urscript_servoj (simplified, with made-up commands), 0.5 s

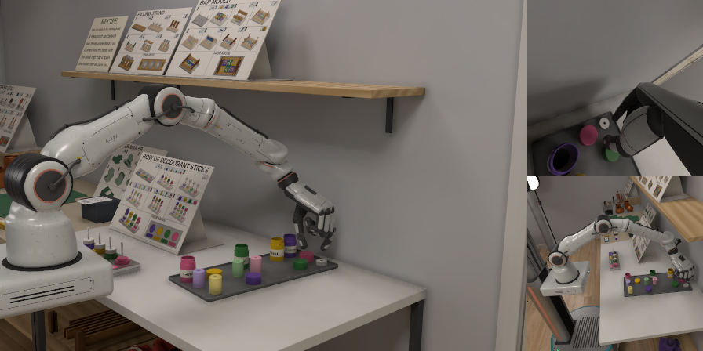R joints -7 58 61 -57 56 67, 852 0 69, -2 0 -100, 64 -77 -2, 21, tips 21 37 177, 22 96 178, 9 62 105, -14 57 93, -30 55 84. Torso joints 517. Base. Camera -337 -1416 626, 57 80 -19, 82 -58 1
servoj([-0.1247, 1.0157, 1.0648, -0.9983, 0.9833, 1.1743])
rq_move(216)
set_thumb([0.021, 0.037, 0.177])
set_index([0.022, 0.096, 0.178])
set_middle([0.009, 0.062, 0.105])
set_ring([-0.014, 0.057, 0.093])
set_little([-0.030, 0.055, 0.084])
set_torso([0.517])
set_base([0.000, 0.000, 0.0000])

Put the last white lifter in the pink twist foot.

servoj([-0.1059, 1.0793, 0.9824, -0.9976, 0.9739, 1.1617])
rq_move(215)
set_thumb([0.021, 0.036, 0.177])
set_index([0.021, 0.096, 0.178])
set_little([-0.030, 0.056, 0.084])
set_base([0.000, 0.000, 0.0001])
